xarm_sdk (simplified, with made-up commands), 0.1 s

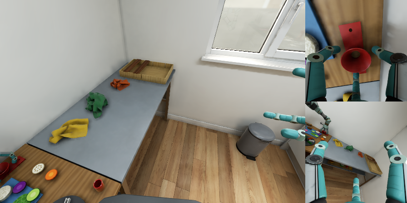R 362 -289 462, 44 90 -7, 90 -43 9, 142, tips 0 -82 147, 71 41 147, -71 41 147. L 322 741 29, 1 4 -100, -8 100 4, 86, tips 0 51 147, 45 -26 147, -43 -25 146. Base. Camera 110 8 668, 77 6 -63, 7 -100 0
right.set_servo_cartesian([362.0, -288.8, 462.5, 127.0, -83.2, 117.1])
right.set_gripper_position(850)
right.move_thumb(0.0, -81.8, 146.7)
right.move_index(70.7, 40.8, 146.7)
right.move_middle(-70.7, 40.8, 146.7)
left.set_servo_cartesian([322.5, 740.7, 29.5, 177.8, 0.7, -175.3])
left.set_gripper_position(513)
left.move_thumb(0.0, 51.5, 146.6)
left.move_index(44.5, -25.6, 146.6)
left.move_middle(-43.1, -24.9, 146.2)
base.move(0.0, 0.0, 0.0)

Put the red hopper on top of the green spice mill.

right.set_servo_cartesian([361.7, -288.7, 462.6, 126.0, -83.2, 118.1])
left.set_servo_cartesian([322.7, 740.8, 19.6, 177.7, 0.7, -175.3])
left.set_gripper_position(467)
left.move_thumb(0.0, 47.5, 146.6)
left.move_index(40.5, -23.6, 146.6)
left.move_middle(-39.1, -21.9, 146.2)
base.move(-0.1, 0.0, 0.0)
